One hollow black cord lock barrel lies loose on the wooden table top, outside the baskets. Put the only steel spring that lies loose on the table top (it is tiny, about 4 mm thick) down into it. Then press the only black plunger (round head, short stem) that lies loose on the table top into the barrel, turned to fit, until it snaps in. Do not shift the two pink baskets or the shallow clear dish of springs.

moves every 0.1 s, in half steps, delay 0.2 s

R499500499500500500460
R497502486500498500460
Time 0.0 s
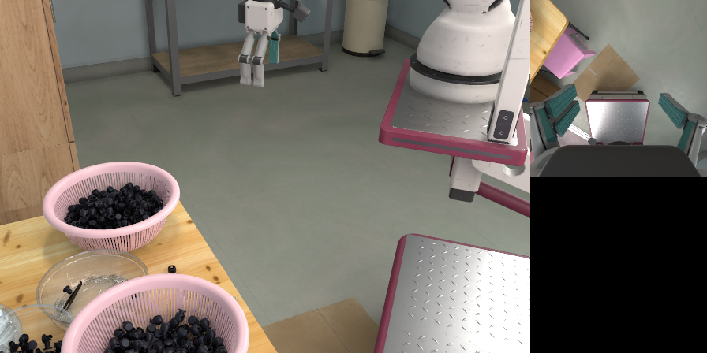C531 R497602511500600499533500594120e535461505

R494506463500494500460
R490510435501488499460
R487512413501484499460
R486514400500482500460
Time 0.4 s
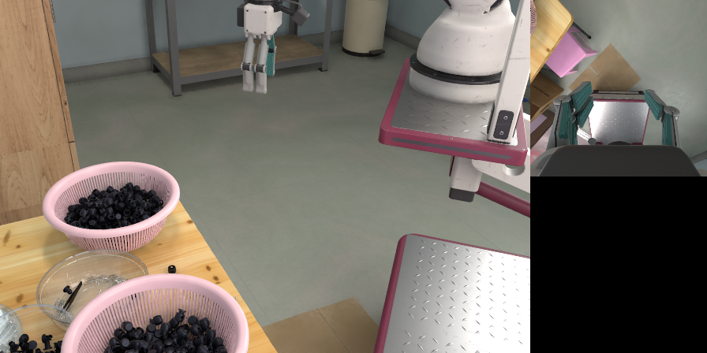C531 R496603504501600500529500596069e532461501

R487516398499480501460
R487516398500480500482
R484516398500482500500
R484516398499482501500
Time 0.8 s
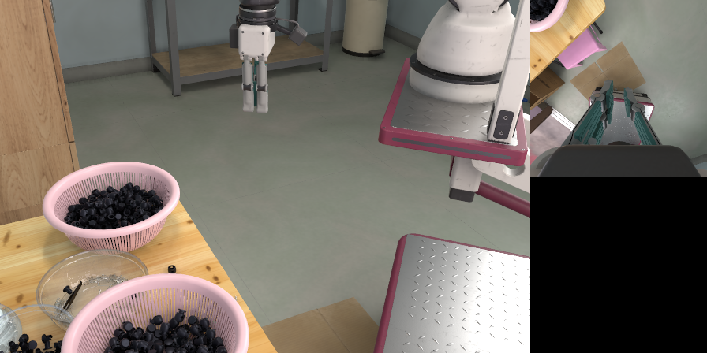C531 R494606482501600500514500599016e526463487

R487516398499480501500
R487514398500480500500
R487514398500480500500
R486514400499482501500
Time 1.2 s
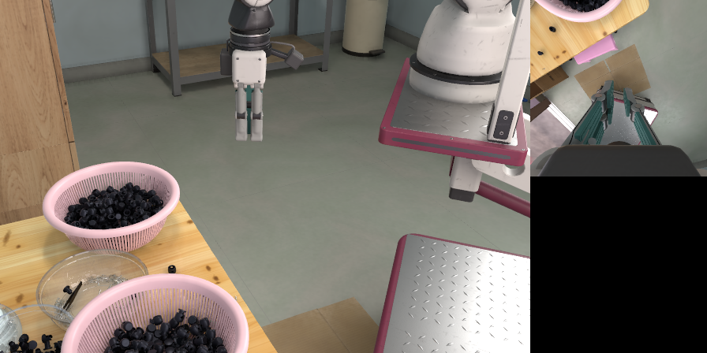C531 R491610460500600501500499600016e521467473

R486516400497482500500
R486516400499482499500
R487516398500482500500
R485514397500480500500
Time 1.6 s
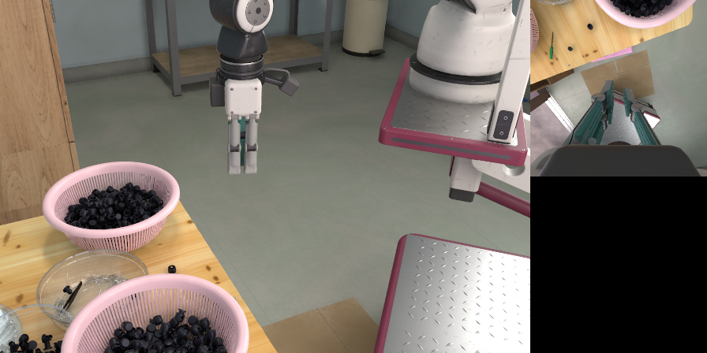C531 R488613439500600500486500599016e518472460

R485514397499480501500
R486520400499482501500
R486526403500482500500
R489546420500484500500
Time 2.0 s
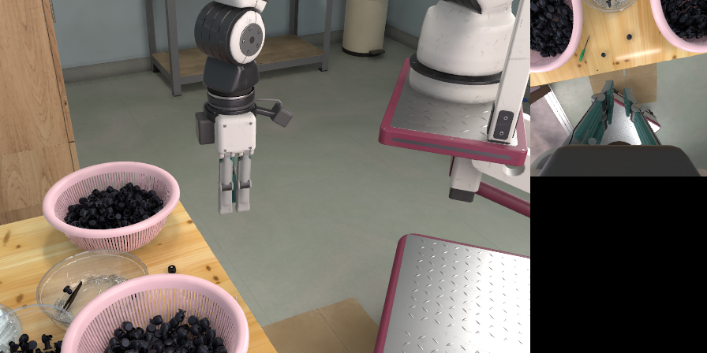C531 R486617417500600500471500596016e516479447

R492570442499490501500
R494582469499494501500
R497576489
R499560499
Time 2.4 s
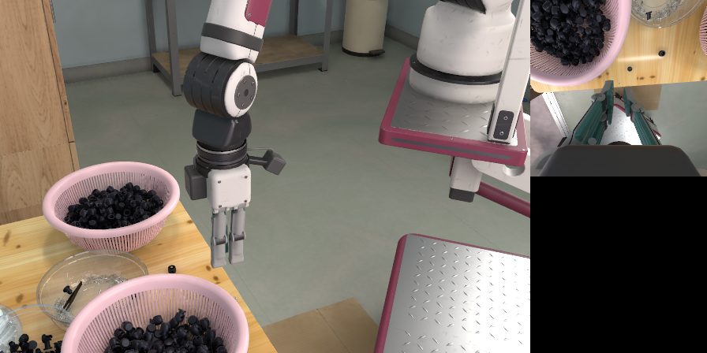C531 R484630404500600501463499593016e511492436

R499540501
R499520501
R499508499
hold
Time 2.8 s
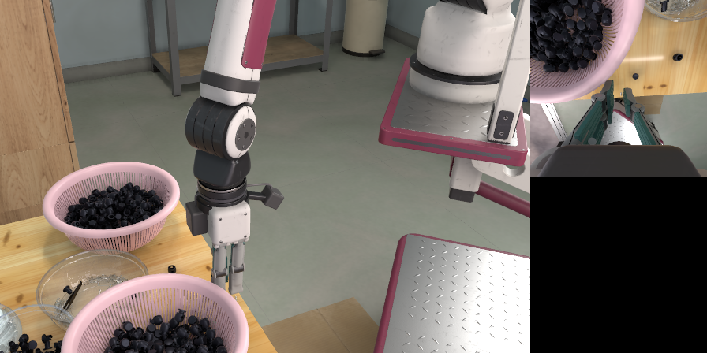C531 R484640404500600500463500593016e508499433

hold
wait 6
R507512507
R516524515
R514528514499500499500
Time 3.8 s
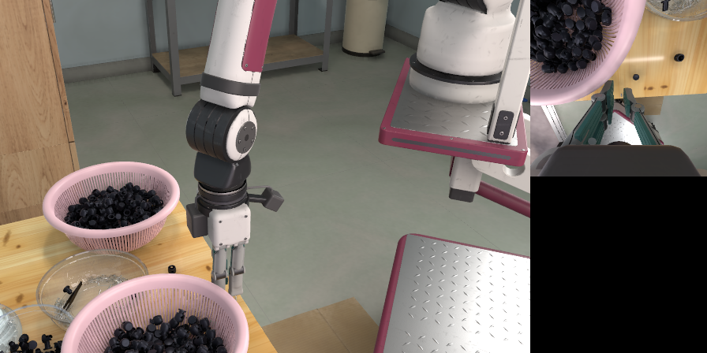C531 R484640404499600500463500593016e508499432

R506524508
R500522503
R500518500
R499510499
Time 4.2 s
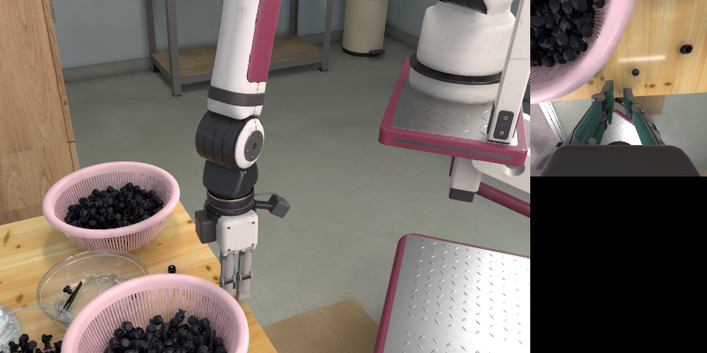C531 R487646406500600499463501593016e507503432

R499504499
hold
R499500499500500500484
hold
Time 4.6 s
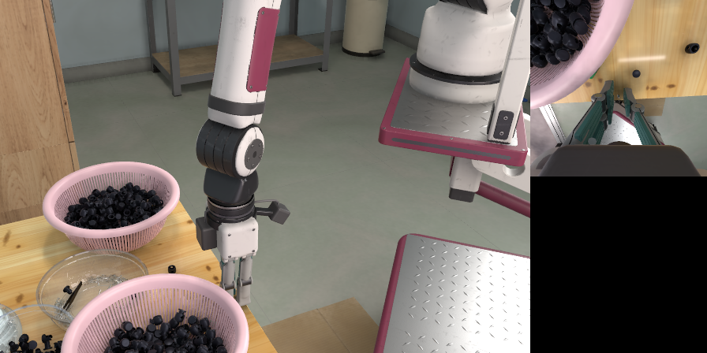C531 R487648406500600499463501593016e506504431

hold
hold
hold
hold
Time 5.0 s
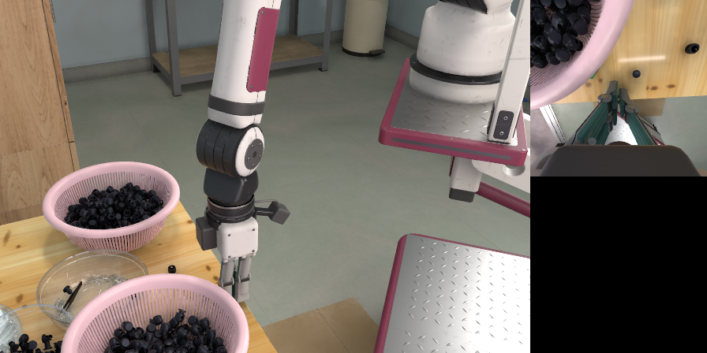C531 R487648406500600499463501593002e506504431

R499482501
R490466504
R464470518
R437488534
R419498541
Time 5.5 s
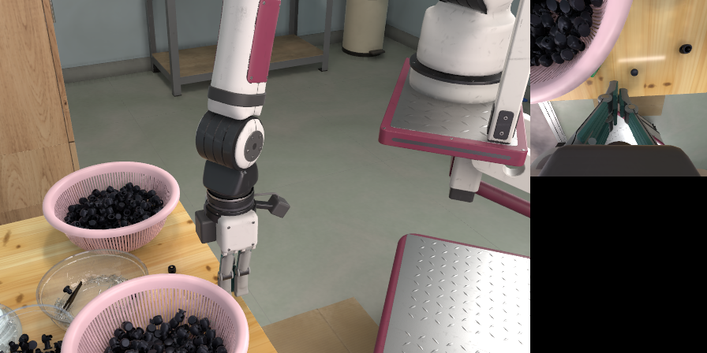C531 R485643407499600499463501593002e506500435

R414500543e459522560
R423500540e464522554
R438500532501500501500e475516543
R458504521e485514524
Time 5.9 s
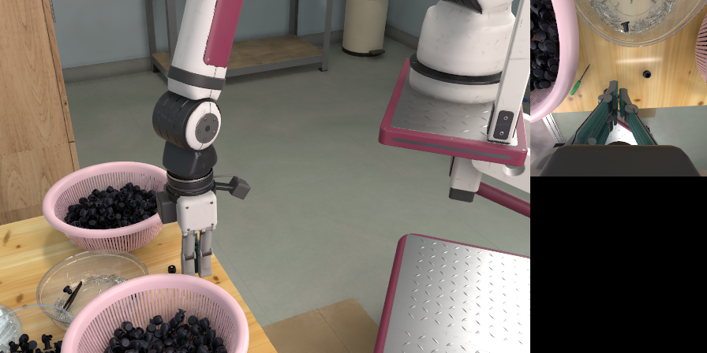C531 R468642416500600499463501593002e498504447

R475506512e492510511
Re496506504
hold
hold
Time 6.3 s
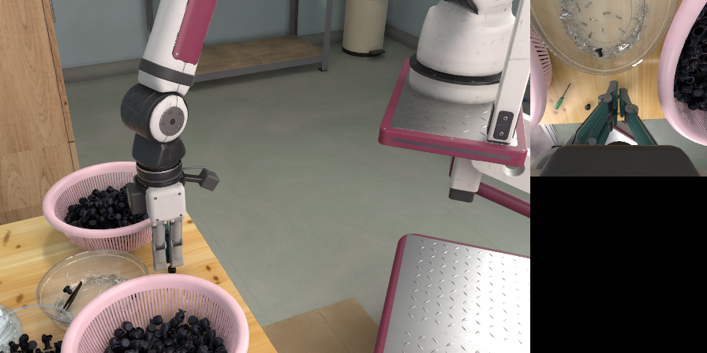C531 R460643420500600500463500593002e495507451

R499500499
hold
hold
R499502499
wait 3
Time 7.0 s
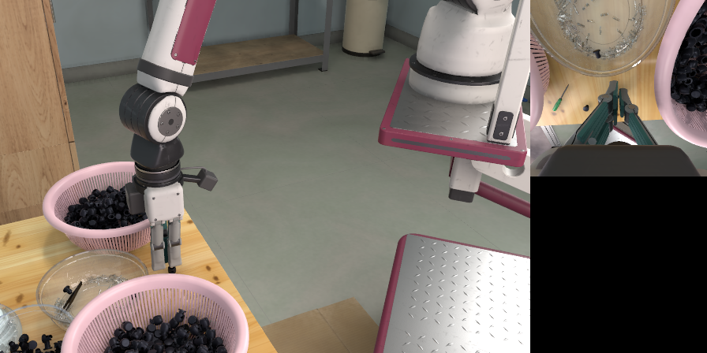C531 R460643420500600500463500593002e495507451

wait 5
R499502504
R500502508
R500504508
R500506506
R500510503
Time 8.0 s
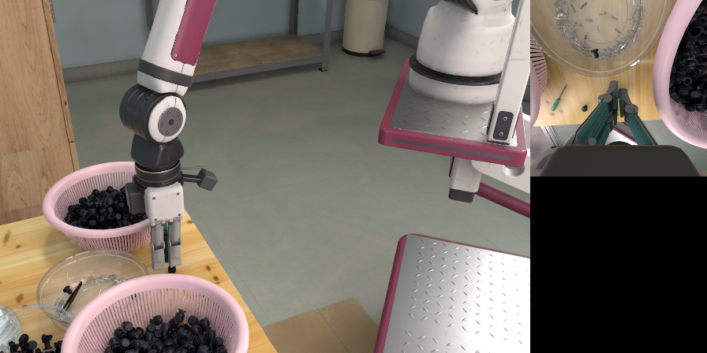C531 R460643421500600500463500593002e495507452

R497510500
R499508499
R499506499
hold
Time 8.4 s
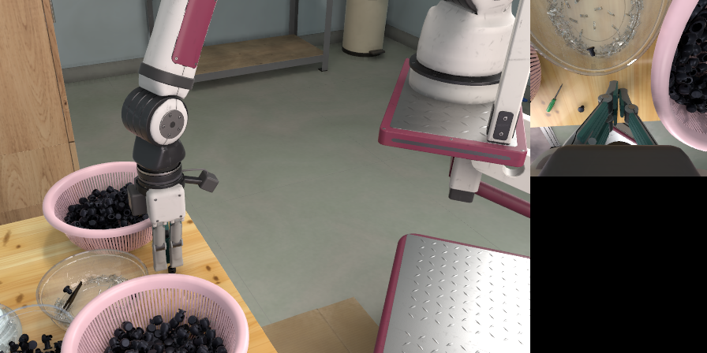C531 R460645422500600500463500593002e494508452

R499500499500500500510
R499500499500500500503
hold
R500500500
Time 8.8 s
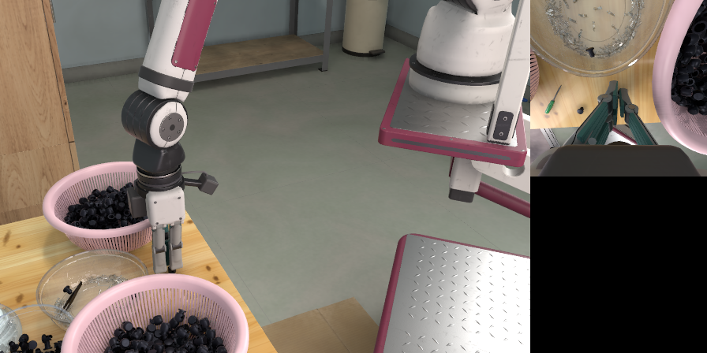C531 R460646422500600500463500593015e494509451

hold
hold
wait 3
R506486494500502500510
R517476486500506500500
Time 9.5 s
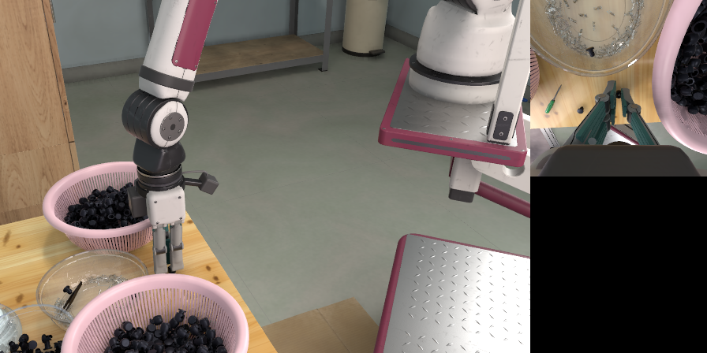C531 R460646422500600500463500593008e494508451

R538482467500514500500
R557500452500522497500
R559506451500522500500
R549506461500518500500
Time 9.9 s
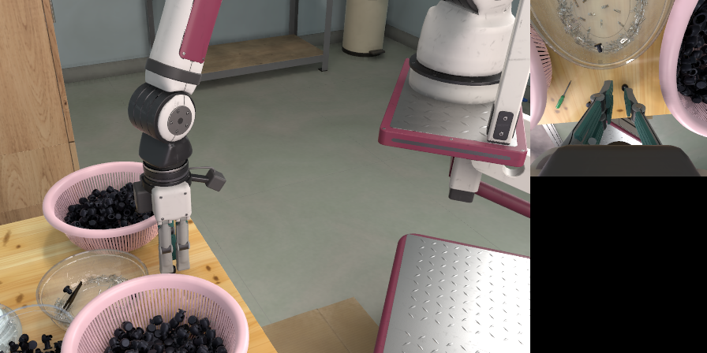C531 R466642417500600500470500595018e499504445

R533502471500512500500
R519502483501508499500
R511502488
hold
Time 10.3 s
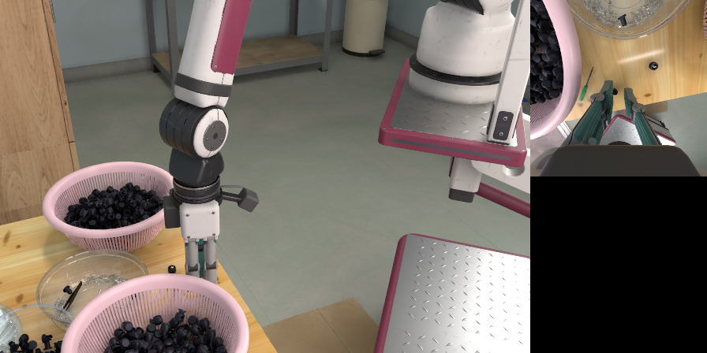C531 R476643410499600500482500598018e504503437

hold
hold
hold
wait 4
R492508500
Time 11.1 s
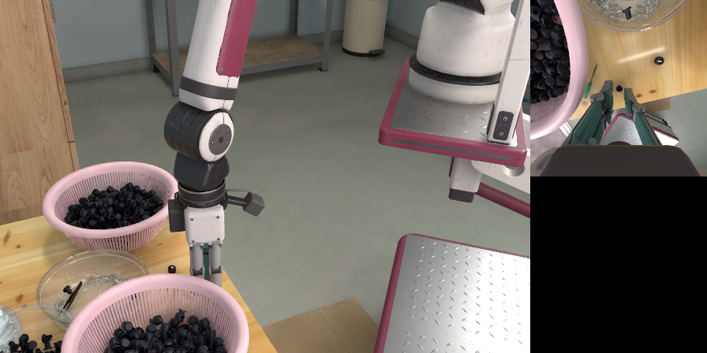C531 R477643409500600500483500599018e504503437

R484516499
R489520497
R496518499497500500500
R500510500
R500504500500500500500
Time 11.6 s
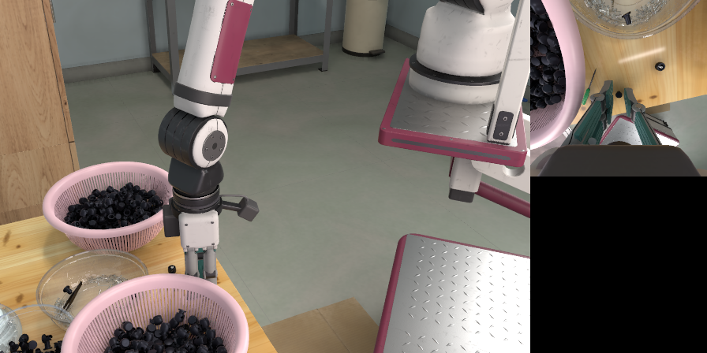C531 R475647409500600500483500599018e502506437

hold
hold
R497500500500500500491
hold
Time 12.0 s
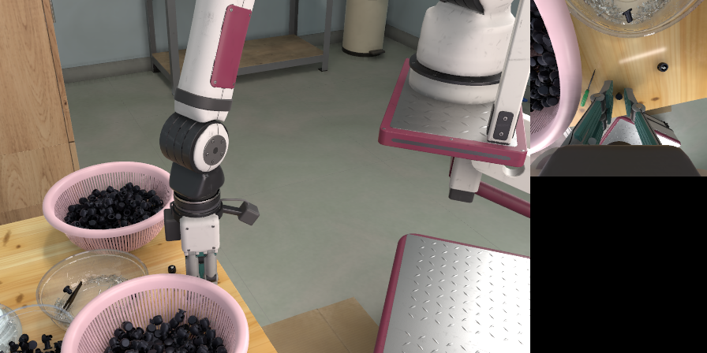C531 R475647409500600499483501599018e502507437

R499500499
hold
hold
hold
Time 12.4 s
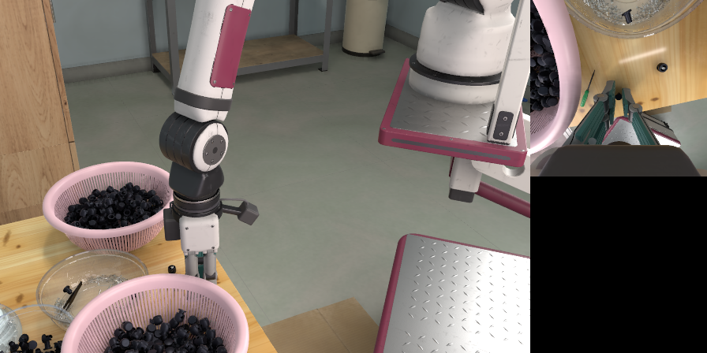C531 R475647409500600499483501599011e502507437

R500484500
R496470504500502500500
R481472517500512500500
R465486533501520499500
R454494542501524499500
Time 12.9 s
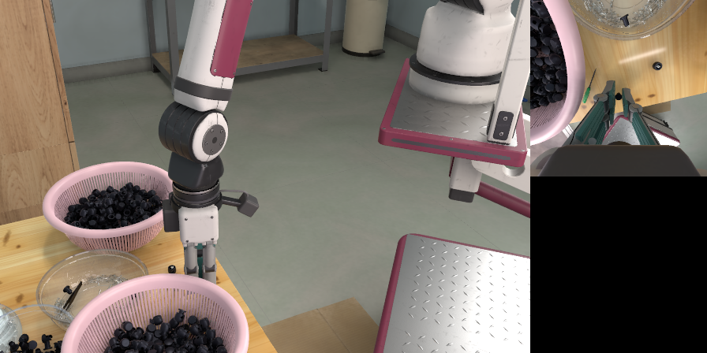C531 R473643411500600499487501599011e502503439

R451500545500526500500
R457502542500524500500
R468502533500520500500
R476504522500514500500
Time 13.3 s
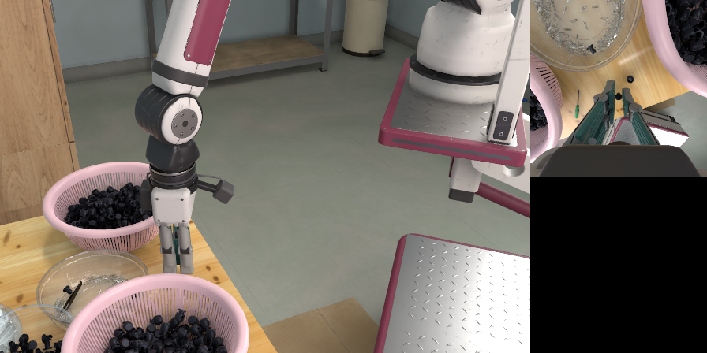C531 R464642420500600500505500600011e499504446

R486506512500508500500
R493504504
hold
hold
